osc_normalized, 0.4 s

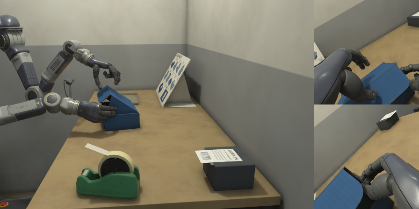R 579 -100 91, 78 55 -29, 58 -82 0, 1, tips 15 36 124, 23 52 126, 6 51 126, -10 43 56, -22 42 51. L 559 -9 185, 25 -28 -93, -95 11 -29, 58, tips 15 -10 125, 24 -84 125, 7 -84 125, -10 -40 66, -21 -40 59. Base. Camera 671 -1208 422, 8 96 -27, 100 -9 -1

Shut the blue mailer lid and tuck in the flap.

[0.000, 0.000, 0.000, 0.000, 0.000, 0.000, 1.00, 0.000, 0.000, 0.000, 0.000, 0.000, 0.000, 0.000, 0.000, 0.000, 0.000, 0.000, 0.000, 0.000, 0.000, 0.000, -0.063, 0.022, -0.145, 0.010, 0.091, 0.135, -0.22, 0.000, 0.000, 0.000, 0.000, 0.000, 0.000, 0.000, 0.000, 0.000, 0.000, 0.000, 0.000, 0.000, 0.000, 0.000, 0.000, 0.000, 0.000]
